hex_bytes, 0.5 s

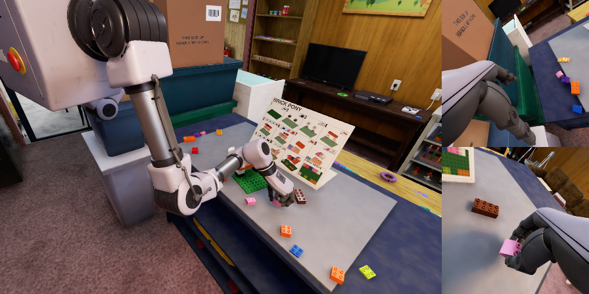R 244 583 571, 0 100 0, 92 -1 -38, 25, tips 14 25 124, 22 66 125, 5 66 125, -12 42 56, -28 40 52. L -332 290 1068, 0 100 0, -56 0 -83, 96, tips 15 12 123, 26 -105 124, 5 -106 125, -16 -106 122, -40 -102 103. Base. Camera 642, 3 53 84, 100 -5 0

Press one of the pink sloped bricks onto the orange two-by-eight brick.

8D269578D80E809363E428128057F48008008008008008007FD8177FA7FB8167EC800800800800800800000800800800800800800800800800800800800800800800800800800
